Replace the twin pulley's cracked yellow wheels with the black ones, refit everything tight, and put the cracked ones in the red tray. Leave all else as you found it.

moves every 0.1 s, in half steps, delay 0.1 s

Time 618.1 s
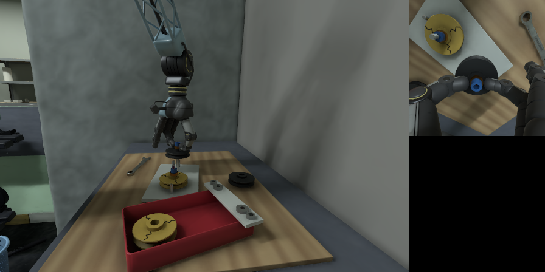C512 R480548414500600500431500572026t500474658i530598676m500523660r470594676e445400337

R497508499
R497508499
R500510500
R502510499
R502508499
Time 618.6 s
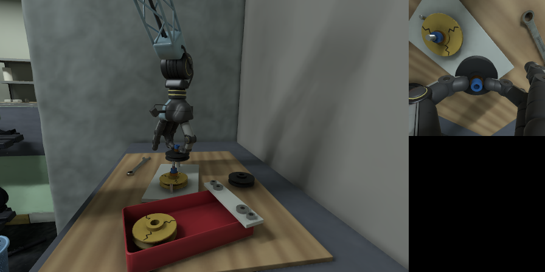C512 R480550414500600500431500572026t500474658i530598676m500523660r470594676e445401338

R501506502
R501508502
R500508500e506508499
Re505506497
hold
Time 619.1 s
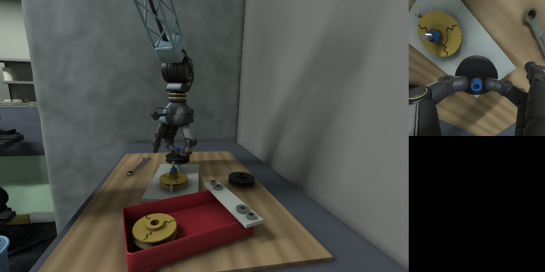C512 R480552414500600500431500572026t500474658i530598676m500523660r470594676e447403338

R500498500
hold
hold
R500508500
R500518500
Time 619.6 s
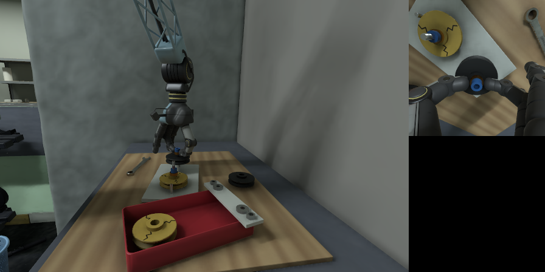C512 R481553414500600500431500572026t500474658i530598676m500523660r470594676e447403338

R499528498
R499530498
R499528498
R498524501t500508496m500488494
R498514501t500503499m500496498
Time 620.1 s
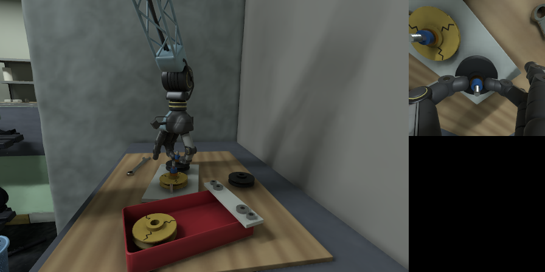C512 R480560414500600500431500572026t500474658i530598676m500523660r470594676e449407341

Rt500499500m500501500
hold
Rt500498500
Rt500497500i500506497m500503500r500507497
Rt500496500i500515491m500504500r500515492
Rt500497500i500516490m500504500r500521488
Ri500514490r500519488
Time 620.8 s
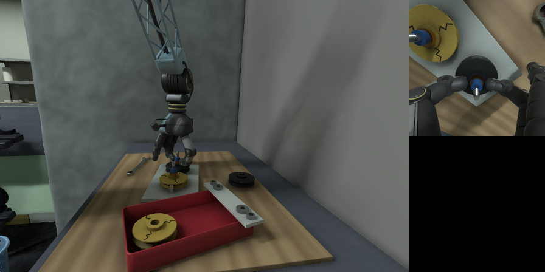C512 R480561414500600500431500572032t500471658i530607671m500526660r470604671e449407341

Ri500513490r500515489
R500494500i500510492r500509493
R500482500i500507494r500506495
R499462498500498500500i500504497
R499444498t500501500
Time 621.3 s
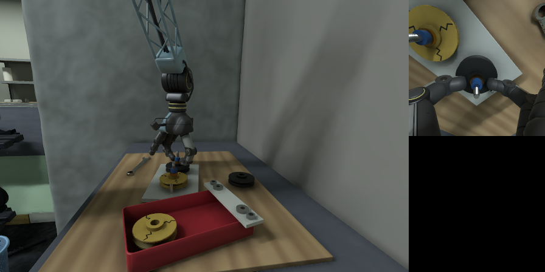C512 R480558414500600500431500572035t500469658i530623658m500528660r470623658e448405340

R501438488500494500500t500504500i500501499m500496500r500501499
R502444471500488500500t500502500i500499500m500497499
R503462444500482500500t500504499i500496503m500493497r500496504
R501478420500478500500t500502500i500501499m500498500r500501500e490476430
R501494407500478500500t500501500i500501499m500498500r500500501e492484426
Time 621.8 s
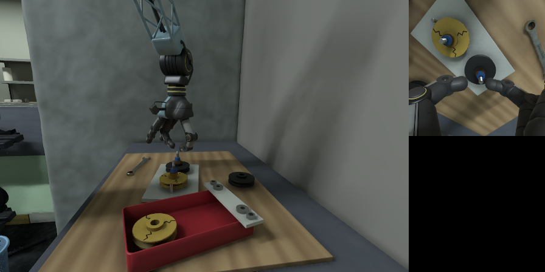C512 R480546406500600500424500565027t500473657i530622658m500523659r470623658e443397329

R501506411500478500500t500504498i500497503m500493497r500498502e495492432
R500510429498482501500t500501500i500501499m500501500r500501499
R500510452498488501500m500502501
R502506471500494500500
hold
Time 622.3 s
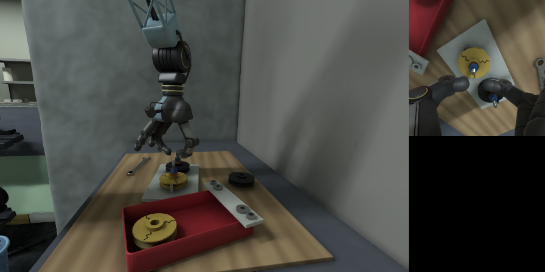C512 R480547390500600500415500553024t500475657i530623658m500522659r470624658e442395318

R500500496
hold
hold
R500510500
R500524500
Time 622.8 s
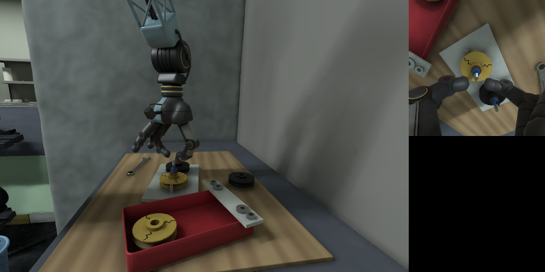C512 R480547388500600500415500552025t500474657i530624657m500523660r470623658e442395317

R500540500
R500546500
R500542500
R500532500500498500500
R499518498
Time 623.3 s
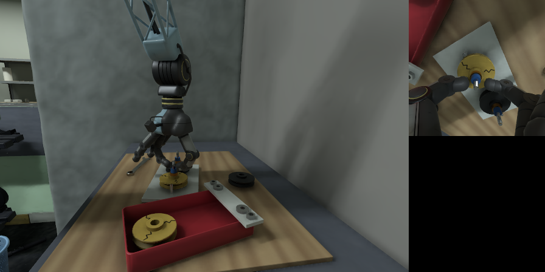C512 R480557388500600500415500552025t500474657i530624657m500523660r470623658e447401320

hold
hold
Rt500502500m500499500
Rt500505500m500496500
hold
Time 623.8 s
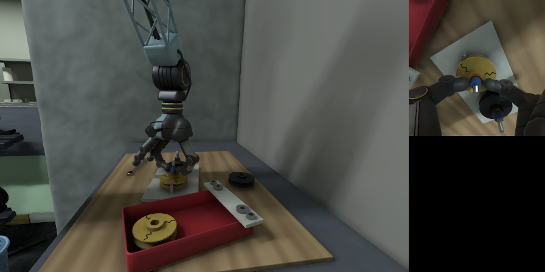C512 R480559388500600500414500551023t500476657i530624657m500522660r470623658e447401320

Rt500504500m500496500
Rt500498500m500496500
Rt500498500m500496500
Rt500500499m500499500
Rt500504498i500497503m500496497r500499501
Rt500507497i500494505m500492495r500495504
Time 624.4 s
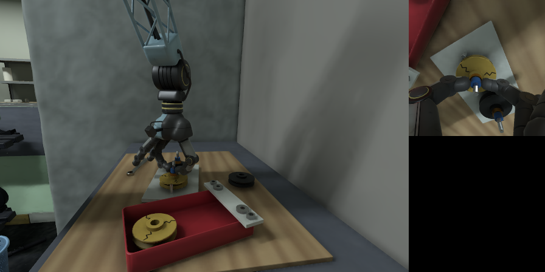C512 R480559388500600500414500551017t500477657i530624657m500517660r470623658e447401320

Rt500508496i500493506m500490494r500491507
Rt500508497i500492506m500488495r500492507
Ri500492506r500492506
Ri500492506m500488494r500492505
Rt500508496i500492505r500492505
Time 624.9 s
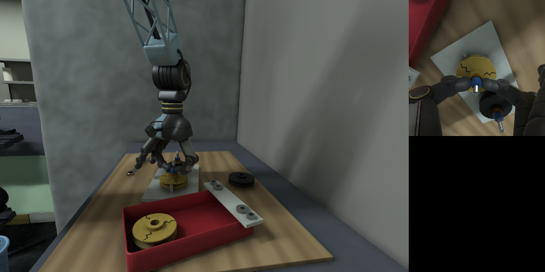C512 R480558388500600500414500551017t500478658i530613666m500518660r470611668e447401320

Ri500492505r500492505
Ri500492505r500492505
R500498500i500492505r500493504
R500492500i500492504
R500478500i500493504
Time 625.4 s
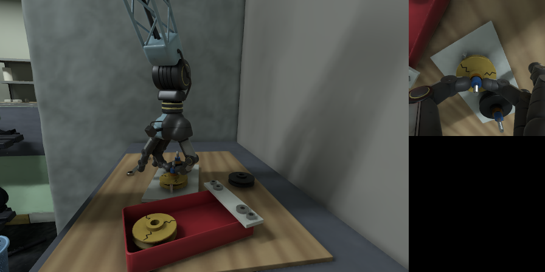C512 R480558388500600500414500551017t500478658i530602673m500518660r470601674e447401320

R500462500i500494503r500498501
R500446500
R500430500
R500422500
R502424499500502500500
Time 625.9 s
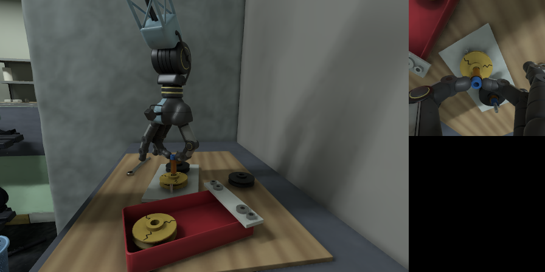C512 R480544388500600500414500551017t500478658i530595676m500518660r470598675e440393316

R512440503498506501500
R532460507498510501500e498498490
R557482513501516502500e520520500
R585502516501524502500e536538512
R600516522500528500500e545552526
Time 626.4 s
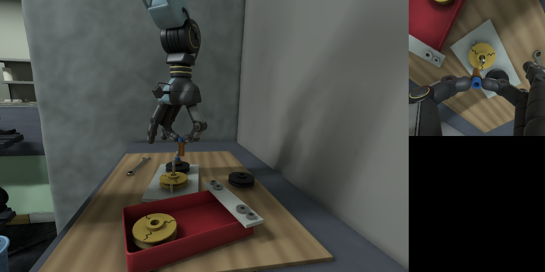C512 R491535390499600500420499561017t500478658i530595676m500518660r470598675e441393315

R607528526499528498500
R606534524499528498500
R608536523499530498500
R606538524500530500500
R603538523497528503500
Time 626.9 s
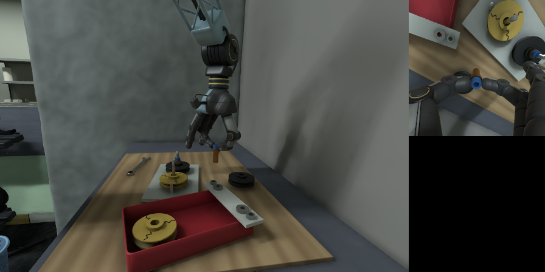C512 R517543395498600500438499579017t500478658i530595676m500518660r470598675e453411324

R592536519494526507500
R577532519491520509500
R552526513492514510500
R528520507492506510500
R512514501493502510500
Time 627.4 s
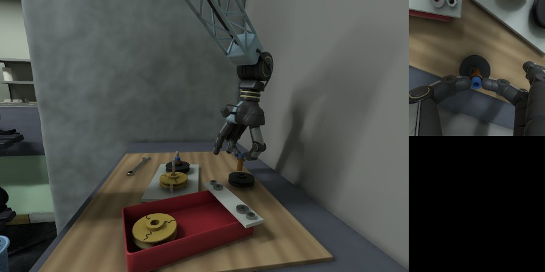C512 R533550398490599495451499587017t500478658i530595676m500518660r470598675e461428334

R503508501
R500504500
hold
hold
hold
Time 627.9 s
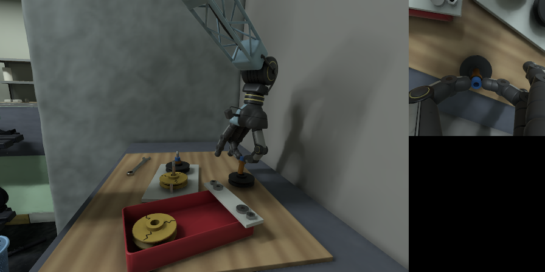C512 R534552399486599493451500587017t500478658i530595676m500518660r470598675e463434337

hold
R502502499
R504506500
R505508502
R503506503
R503502503
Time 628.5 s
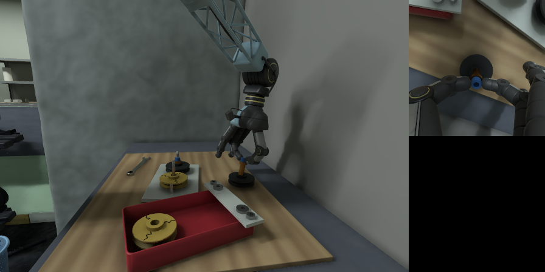C512 R535553399486599493451500587017t500478658i530595676m500518660r470598675e463435338

R505500502
R505502502
hold
R497504499503500492500
R494502496509502485500e491462467
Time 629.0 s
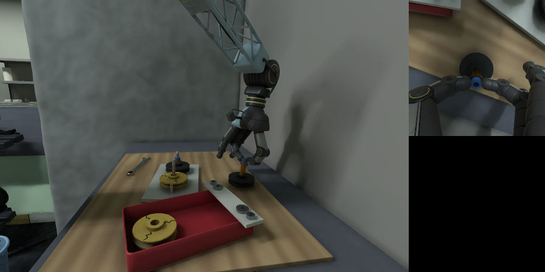C512 R536554399488599493451500587017t500478658i530595676m500518660r470598675e463435338

R488502492510502480500
R490504492511500482500
R492504497508498488500
hold
hold
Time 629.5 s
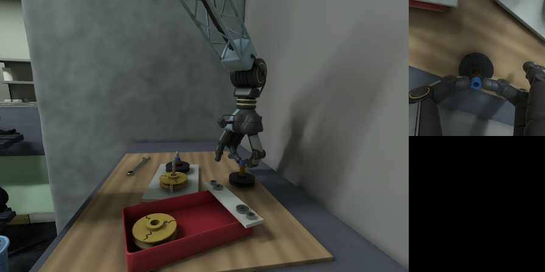C512 R534555398500600500451500587017t500478658i530595676m500518660r470598675e461426332

hold
R500512500
R502526499
R502536499
R500532500t500506498m500490495r500499500
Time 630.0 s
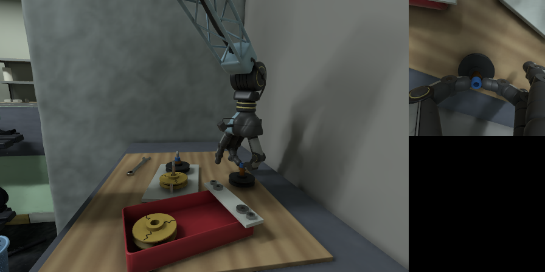C512 R534559398500600500451500587017t500478658i530595676m500518660r470598675e462429332

R500520500t500502499m500497498
Rt500499500m500501500r500501500
Rr500501500
R499500498t500498500m500501500
Rm500502500
Rt500496500m500504500
Rt500497500i500511494m500504500r500510494
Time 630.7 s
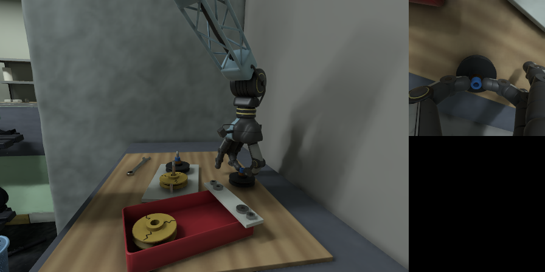C512 R534562398500600500451500587020t500476658i530595676m500519660r470599675e462431332

Rt500498500i500517491m500503500r500515491
Ri500520488m500502500r500515490
R500492500i500516489r500514490
R500480500i500512490r500512491
R492464497500496500500t500498500i500509493m500503500r500509492
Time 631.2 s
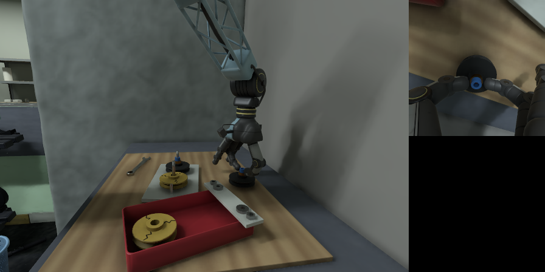C512 R534561398500600500451500587026t500474658i530617664m500523660r470617663e462430332

R478448495500488500500t500496500i500506495m500505500
R456442491500482500500m500504500r500503497
R432444485500478500500e471432461
R412458481501476502500i500502498
R401470477501474502500i500504496
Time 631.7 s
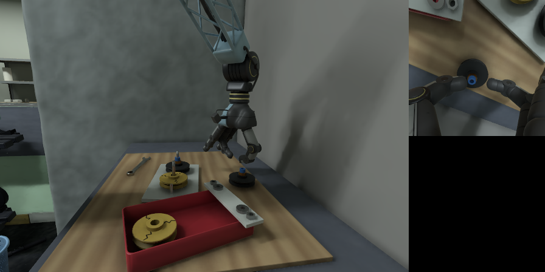C512 R524549396501600500441501580034t500470658i530622660m500528660r470621660e456415325

R398480479499474503500i500504496r500505496
R396488480498474501500
R397494477498474501500i500504496r500503497
R397498477501474502500i500503497
R402502479501476502500
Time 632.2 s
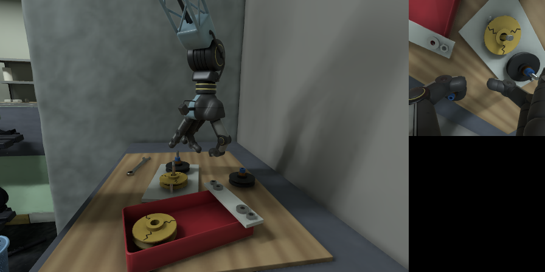C512 R499545391501600500424501565035t500470658i530622660m500528660r470625657e446400319

R414506480499480503500e478474481
R432510485499484503500
R454514491499488503500
R473510495501492502500
hold
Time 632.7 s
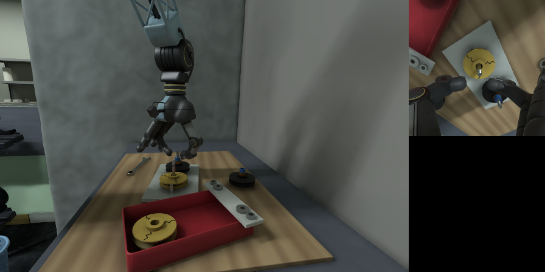C512 R481547388501600500415501552035t500470658i530621660m500528660r470625657e442395317

hold
hold
R500500500
R499502498
R499514498
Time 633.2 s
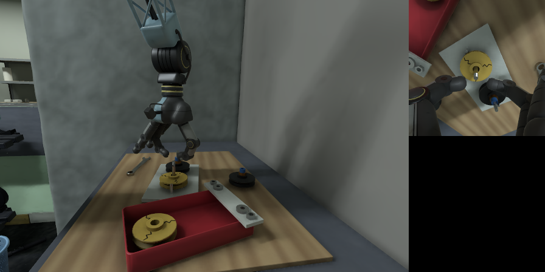C512 R480547388500600500414500552035t500470658i530621660m500528660r470625657e442395317

R500528500
R501546502
R502556499
R500554500
R500540500i500503497
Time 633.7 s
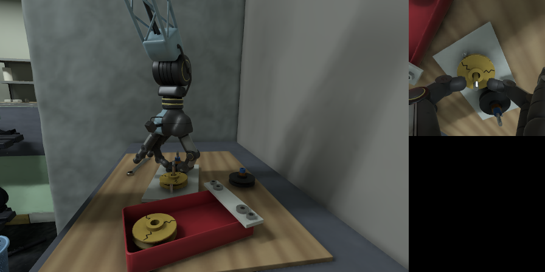C512 R480558388500600500414500552035t500470658i530621660m500528660r470625657e447401320

R500520500
hold
Ri500503497
Rt500502500i500505496m500498500
Rt500505500m500495500
Rt500509500m500491500
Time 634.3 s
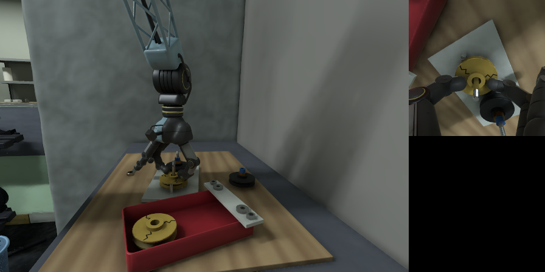C512 R480561388500600500414500552034t500470658i530620661m500528660r470625657e448403321

Rt500511500m500489500
Rt500509500m500495500
Rt500500498i500501499m500494497r500498502
Rt500503495i500497502m500487492r500493506
Rt500506494i500493506m500482490r500493506
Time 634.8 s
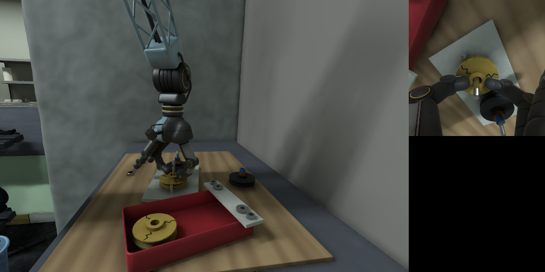C512 R480561388500600500414500552025t500475659i530622659m500523661r470624657e448403321

Rt500508495i500492507m500484492r500492506
Rt500511495i500493505m500484492r500492506
Ri500494504r500492506
Ri500494504r500492505
Ri500494504r500492505
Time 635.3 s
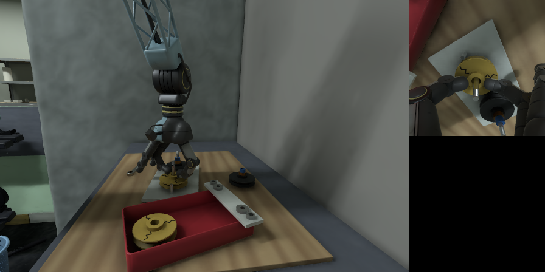C512 R480561388500600500414500552025t500473658i530610669m500522660r470612667e448403321

Ri500494504r500492505
R500498500i500496502r500492505
R500492500r500492504
R500480500
R499462498i500497501r500496502
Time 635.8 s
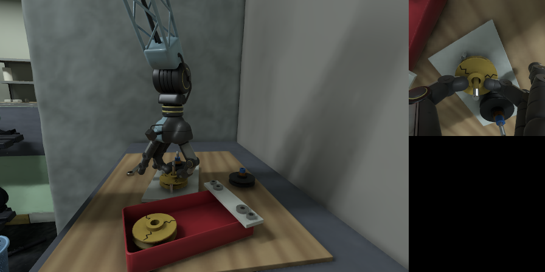C512 R480560388500600500414500552025t500473658i530603673m500522660r470599674e447402321

R499444498i500496502r500496502
R499430498i500495502
R500424500i500495502
R498424501
R504434489500506500500i500497501e470468474
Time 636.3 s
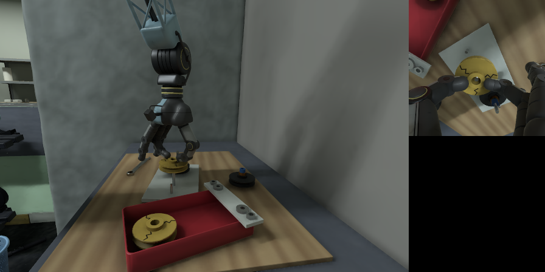C512 R480546388500600500414500552025t500473658i530597675m500522660r470595676e441394317

R513450472500512500500
R528472445500520500500
R539492422498524501500
R546510408499528503500
R550522402501530502500
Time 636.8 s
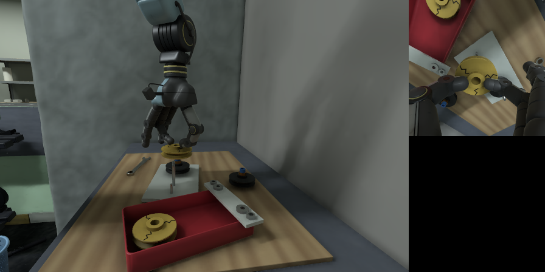C512 R486536376500600500423500563025t500473658i530595676m500522660r470595677e435388307

R550530402500532500500
R546536404499532498500
R543542412499530498500
R538548421500528500500e520530467
R530544440500522500500e520530476
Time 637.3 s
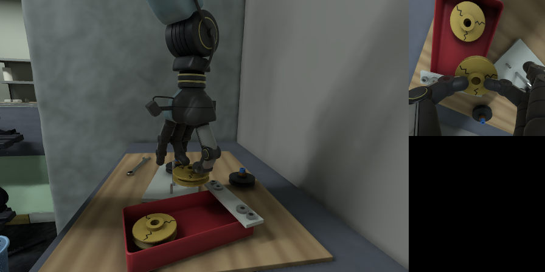C512 R497545352500600500442500582025t500473659i530595676m500522660r470595677e438394297

R518538463499516498500e517524490
R509526485499510498500e512512501
hold
hold
R498498501
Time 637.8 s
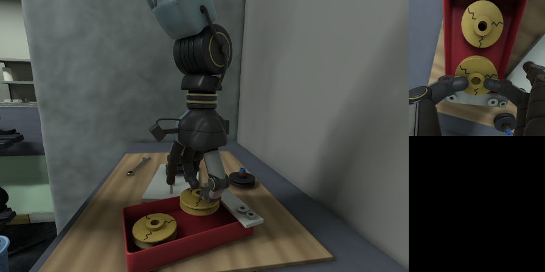C512 R501552345500600500452500587025t500473659i530595676m500522660r470595677e440397296

hold
R500502500
R500510500
R500522500500498500500
R500536500
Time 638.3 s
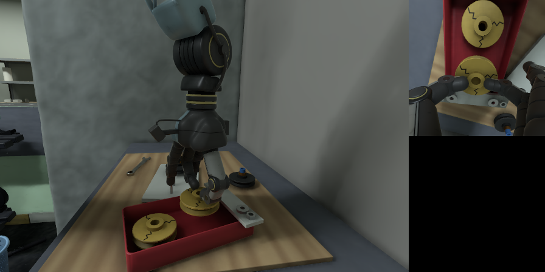C512 R500553345500600500451500587025t500473659i530595676m500522660r470595677e441398296

R500544500
R500542500
R500532500t500508496m500488495
R499518498t500503499m500496499
Rt500499500m500501500
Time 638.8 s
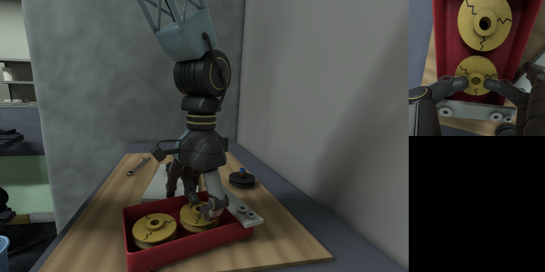C512 R500563345500600500451500587025t500473658i530595676m500522660r470595677e446403298

hold
Rt500498500
Rt500497500i500507497m500503500r500507497
Rt500498500i500516491m500504500r500517491
Ri500517491r500522486
Ri500516490r500519487
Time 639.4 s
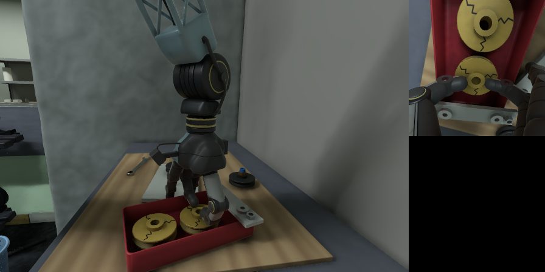C512 R500563345500600500451500587031t500471658i530605671m500525660r470606671e446403298

Ri500513490r500513490
R500492500i500511491r500508493
R501478502500502500500t500501500i500508493r500505496
R505462511500506500500t500499500m500502500
R515452528500514500500i500503498
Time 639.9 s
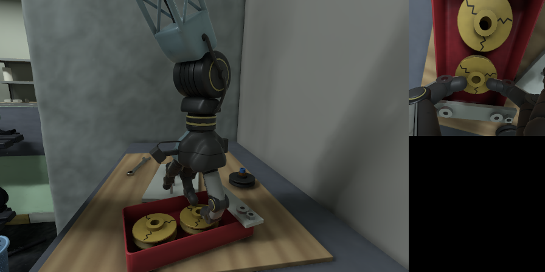C512 R501561345500600500451500587032t500471658i530622659m500527660r470623658e445402298

R532454551500522500500
R547466578500526500500
R555480591498528501500
R558492597498530501500
R560502596500530500500e535544566
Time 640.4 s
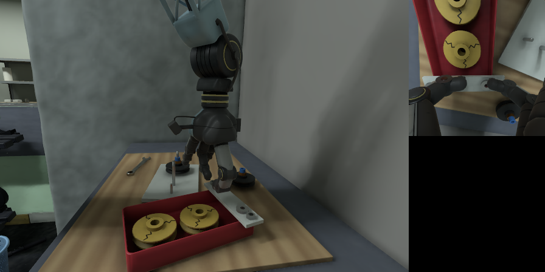C512 R511552362500600500470500595035t500470658i530625657m500528661r470624657e448403311

R560506596502530499500
R560512596502530499500
R559512598499530498500
R556516593499528498500
R552516584501526497500
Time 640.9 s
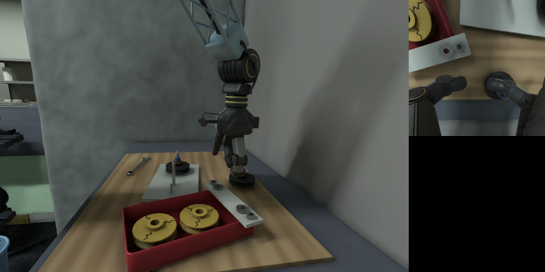C512 R526554386499600500496500600035t500470658i530625657m500528661r470624657e456416329

R542514567501520497500
R531510547502514499500
R517506527502508499500
R507504510
hold
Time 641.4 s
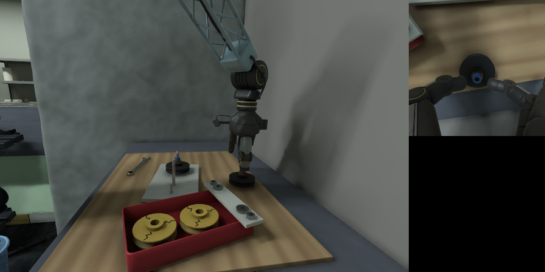C512 R534557398499600500510500599035t500470658i530625657m500528661r470624657e459424338

R500498500499500498500
hold
hold
R501514497
R501528497
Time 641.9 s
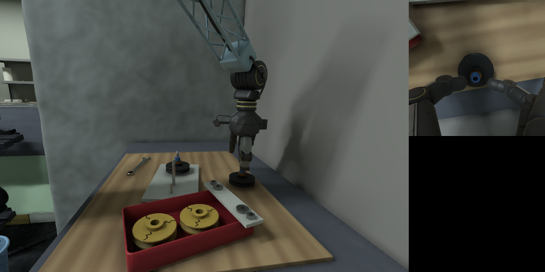C512 R534557399500600500511500599035t500470658i530625657m500528661r470624657e459424339

R500540500
R500536500
R500522500
hold
hold
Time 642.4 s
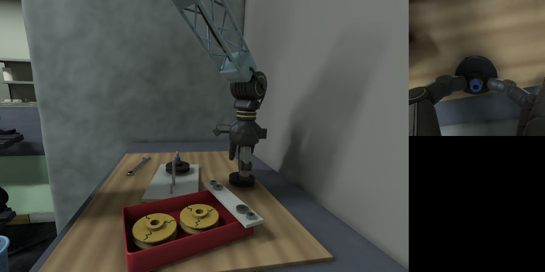C512 R535564399500600500511500599035t500470658i530625657m500528661r470624657e461428340

Rt500503500m500498500
Rt500506500m500494500
Rt500509500m500491500
Rt500511500m500489500
Rt500499499i500499501m500498499
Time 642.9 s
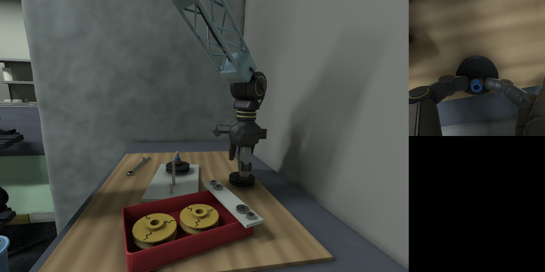C512 R535564399500600500511500599025t500475659i530625657m500524662r470624657e460428340

Rt500502497i500496503m500492495r500497502
R500504500t500505495i500493506m500486491r500494505
Rt500508495i500493506m500485491r500493506
Rt500510495i500492506m500484492r500492506
Rt500511495i500492506r500492506
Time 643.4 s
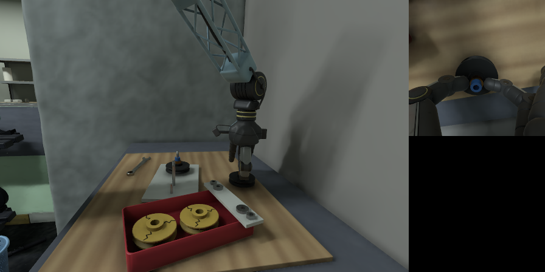C512 R535564399500600500510500599025t500474658i530618663m500523660r470619662e460428340

Ri500492506r500492506
Ri500492505r500492505
Ri500492505r500492505
hold
R500498500i500493504r500494504
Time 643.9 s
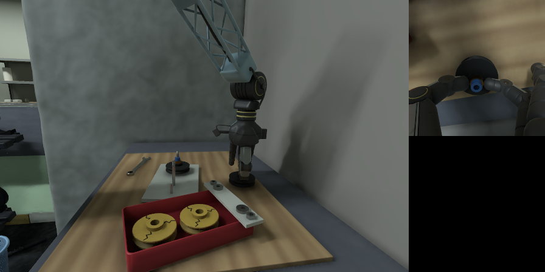C512 R535564399500600500510500599025t500474658i530605671m500523660r470605671e460428340

R500492500
R497482499500504500500
R495468498500510500500i500497501r500500499
R487454495500520500500
R474444492500528500500i500497501r500500499
